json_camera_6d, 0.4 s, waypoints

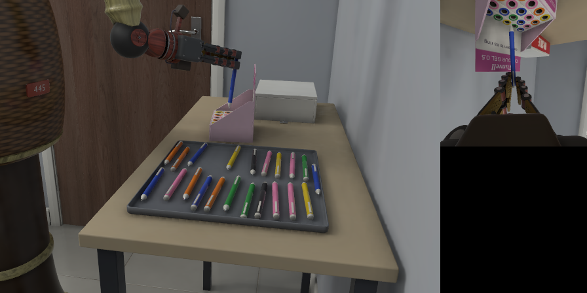R 28 -219 1053, 78 3 63, -61 -20 77, 9. Base. Camera 347, 2 -94 -34
{"arm": {"position": [0.028, -0.219, 1.053], "rotation": [-0.144, 0.980, 0.136, -0.610, -0.196, 0.767], "gripper": 0.009}, "base": [0.000, 0.000, 0.000]}

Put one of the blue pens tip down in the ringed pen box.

{"arm": {"position": [0.051, -0.213, 1.092], "rotation": [0.022, 0.916, 0.399, -0.479, -0.341, 0.809], "gripper": 0.000}, "base": [0.000, 0.000, 0.000]}
